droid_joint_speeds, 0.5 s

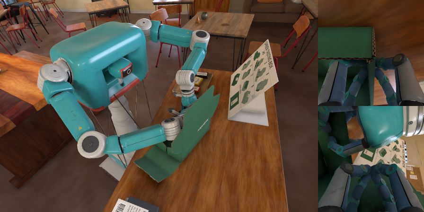R joints 56 24 -53 77 115 -38 -17, 513 80 132, 6 96 -28, 72 16 67, 2, tips 0 -8 119, 6 0 119, 0 7 119, -7 0 119. L joints 74 40 -78 105 65 -78 33, 459 113 45, 22 -2 -97, -63 76 -16, 13, tips 0 12 117, 15 0 117, 0 -14 119, -15 0 116. Torso joints 407. Base. Camera 768 -484 719, -49 56 -67, 79 60 -8

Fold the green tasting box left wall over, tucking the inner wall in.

[0.09, -0.27, -0.05, -0.35, -0.07, -0.02, -0.06, 0.94, 0.000, -0.014, 0.009, 0.025, 0.000, 0.013, 0.000, 0.025, 0.015, -0.023, 0.000, 0.014, 0.00, 0.00, 0.00, 0.00, 0.00, 0.00, 0.00, 1.00, 0.000, 0.000, 0.000, 0.000, 0.000, 0.000, 0.000, 0.000, 0.000, 0.000, 0.000, 0.000, 0.000, 0.000, 0.000, 0.000]
